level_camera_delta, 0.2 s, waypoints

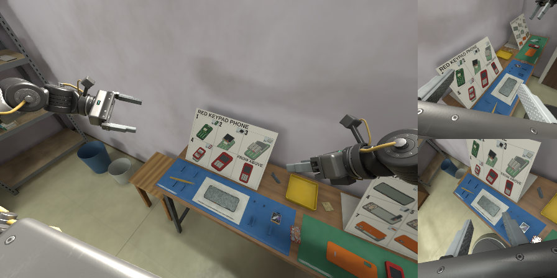R 241 374 277, -42 76 49, 89 24 40, 51. L -250 351 474, 91 38 14, 4 26 -97, 110. Camera 775, 0 70 71, 100 0 0

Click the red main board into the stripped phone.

R558637494491532485500 L500500500
